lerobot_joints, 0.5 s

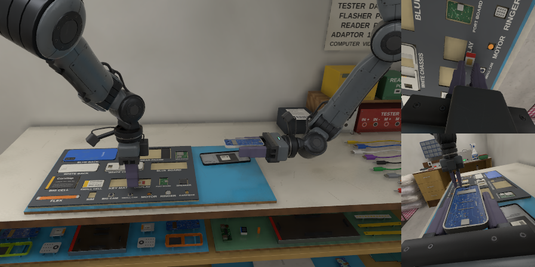R joints -12 15 -36 49 -52 50 142, 166 -7 100, 37 93 1, 93 -37 0, 49. L joints -14 41 -32 93 -38 -49 -34, 220 296 42, 1 -1 -100, -94 35 -1, 14. Torso joints 692. Base. Camera -499 472 499, 81 -42 -40, -46 -89 1
{"right_j1.pos": -11.6, "right_j2.pos": 14.8, "right_j3.pos": -35.5, "right_j4.pos": 48.6, "right_j5.pos": -51.8, "right_j6.pos": 50.1, "right_j7.pos": 141.8, "right_grip.pos": 52, "left_j1.pos": -14.4, "left_j2.pos": 41.1, "left_j3.pos": -32.1, "left_j4.pos": 92.9, "left_j5.pos": -38.2, "left_j6.pos": -48.7, "left_j7.pos": -34.1, "left_grip.pos": 15, "t1.pos": 692.5, "forward.pos": 0.0, "left.pos": 0.0, "turn_left.pos": 0.0}

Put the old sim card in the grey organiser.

{"right_j1.pos": -11.6, "right_j2.pos": 14.7, "right_j3.pos": -35.5, "right_j4.pos": 48.6, "right_j5.pos": -51.8, "right_j6.pos": 50.1, "right_j7.pos": 141.8, "right_grip.pos": 37, "left_j1.pos": -18.7, "left_j2.pos": 39.3, "left_j3.pos": -23.0, "left_j4.pos": 91.4, "left_j5.pos": -39.5, "left_j6.pos": -47.8, "left_j7.pos": -19.5, "left_grip.pos": 8, "t1.pos": 692.5, "forward.pos": 0.0, "left.pos": 0.0, "turn_left.pos": 0.0}
